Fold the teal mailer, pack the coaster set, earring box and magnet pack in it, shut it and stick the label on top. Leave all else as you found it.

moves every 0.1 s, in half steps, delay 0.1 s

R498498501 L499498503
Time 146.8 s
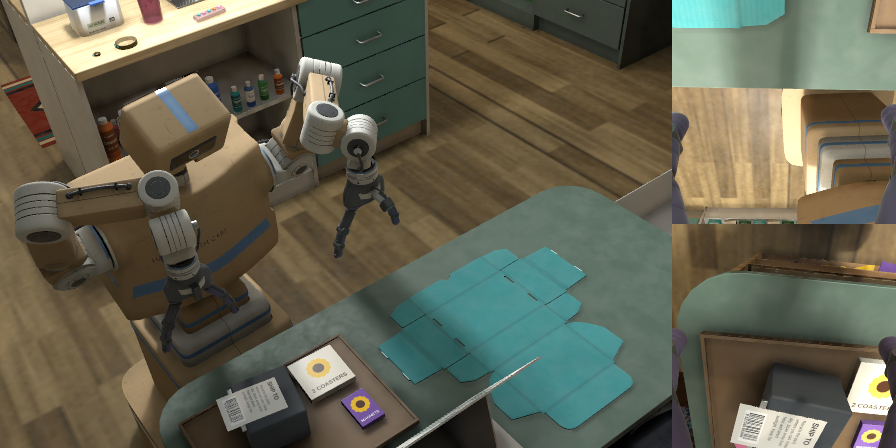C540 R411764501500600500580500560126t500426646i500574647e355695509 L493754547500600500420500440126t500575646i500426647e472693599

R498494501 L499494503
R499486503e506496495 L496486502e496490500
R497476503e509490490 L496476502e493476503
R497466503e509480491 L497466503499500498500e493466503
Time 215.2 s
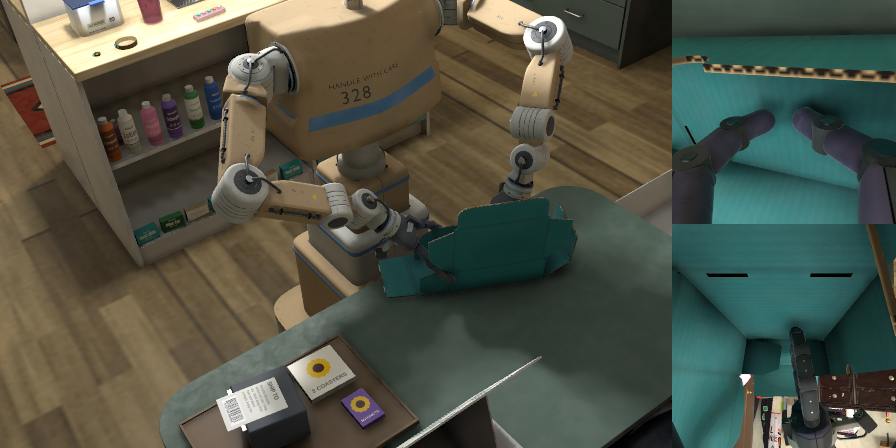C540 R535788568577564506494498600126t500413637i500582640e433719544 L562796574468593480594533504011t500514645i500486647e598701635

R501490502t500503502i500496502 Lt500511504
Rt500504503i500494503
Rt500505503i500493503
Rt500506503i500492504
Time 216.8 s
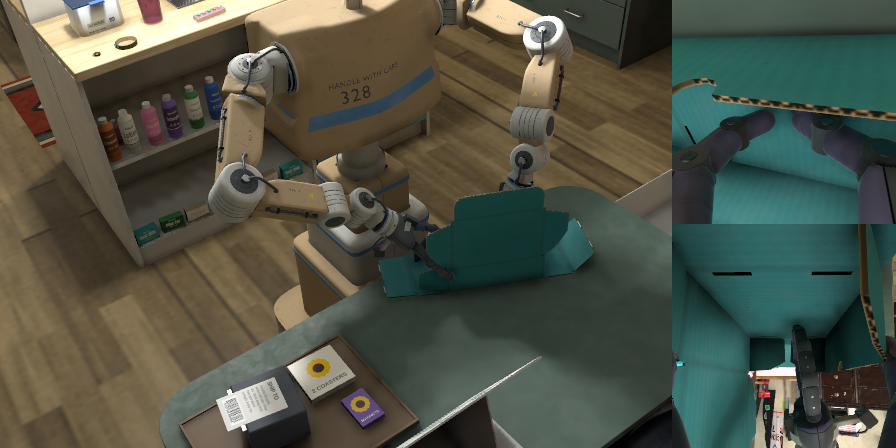C540 R534787567577564505495499600126t500424645i500570648e432718544 L563796574468593480594533504011t500513645i500486647e597701635

Rt500498499i500503499
Rt500496498i500504498
Rt500494496i500509495
Ri500509495
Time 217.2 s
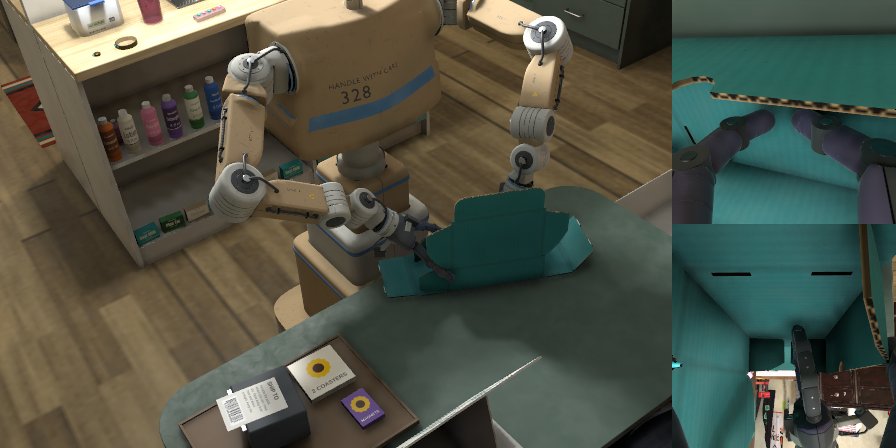C540 R534787567577564505495498600126t500418642i500575645e432718544 L563796574468593480594533504011t500513645i500486647e597701635

Ri500508496
Rt500500499i500506497
Rt500501500
Ri500501499
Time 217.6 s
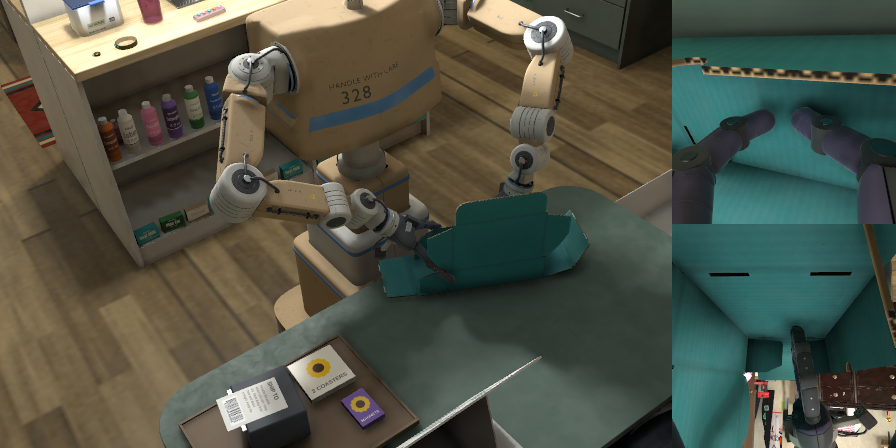C540 R534787567577564506494498600126t500415640i500584641e432718544 L563796574468593480594533504011t500513645i500486647e598701635

R503498503498498501500i500499500
R511500504496496502500t500503502i500492504
R513502505t500509505i500485507
R516504506t500515507i500478509
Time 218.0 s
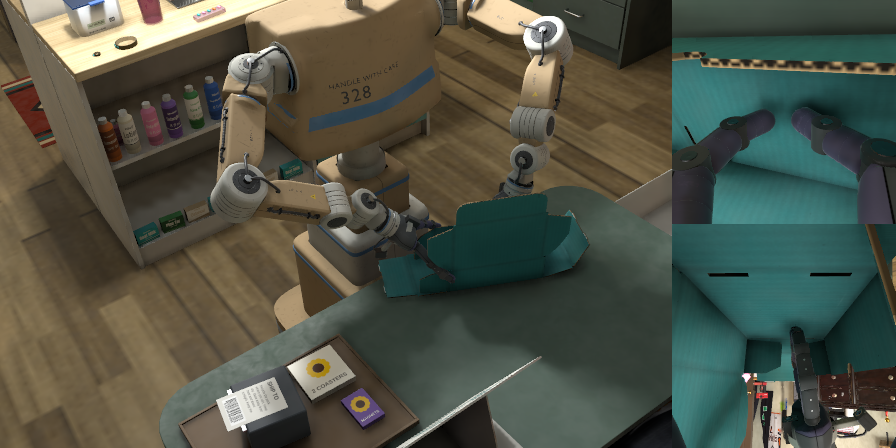C540 R535788567577564506494499600126t500415639i500584641e434719544 L563796574468593480594533504011t500514645i500486647e597701635

Rt500511505i500487505
R511502506498496501500t500504502i500501500
Ri500504498
Ri500504499
